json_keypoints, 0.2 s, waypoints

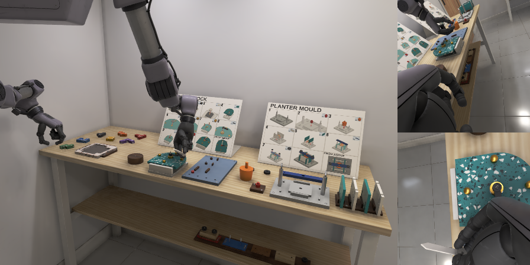R 279 -401 104, -87 -11 -48, 41 40 -82, 8, tips 15 35 124, 21 57 126, 5 60 125, -12 43 55, -28 40 51. L 365 134 115, -14 -4 -99, 0 100 -4, 14, tips 15 -26 109, 23 -67 110, 5 -43 74, -11 -40 66, -27 -38 59. Base. Camera -797 -341 511, 95 -11 -28, -11 -99 2
{"right": {"points": [383.5, -388.0, 162.3, 273.6, -406.3, 115.5, 285.0, -395.3, 92.8], "thumb": [14.5, 35.3, 124.5], "index": [21.2, 56.5, 125.9], "middle": [5.0, 59.5, 124.9], "ring": [-11.8, 42.9, 55.5], "little": [-27.7, 40.0, 50.7]}, "left": {"points": [382.3, 138.7, 233.2, 365.1, 150.6, 113.9, 365.1, 117.0, 115.3], "thumb": [15.5, -26.4, 108.8], "index": [22.7, -67.0, 109.8], "middle": [5.0, -43.1, 73.7], "ring": [-11.3, -39.9, 65.8], "little": [-27.1, -37.6, 59.4]}, "base": [0.0, 0.0, 0.000]}

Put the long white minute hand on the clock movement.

{"right": {"points": [391.4, -393.5, 161.6, 280.5, -400.6, 115.2, 289.2, -395.4, 97.9], "thumb": [15.5, 43.9, 121.1], "index": [21.3, 50.7, 124.0], "middle": [5.0, 56.0, 123.5], "ring": [-11.6, 42.4, 55.8], "little": [-27.4, 39.6, 51.0]}, "left": {"points": [382.5, 138.7, 233.3, 365.4, 150.7, 114.0, 365.3, 116.7, 115.4], "thumb": [15.6, -26.5, 108.8], "index": [22.5, -66.9, 109.9], "middle": [5.0, -43.4, 73.5], "ring": [-11.5, -39.8, 65.0], "little": [-27.2, -37.7, 58.9]}, "base": [0.2, -0.1, 0.000]}
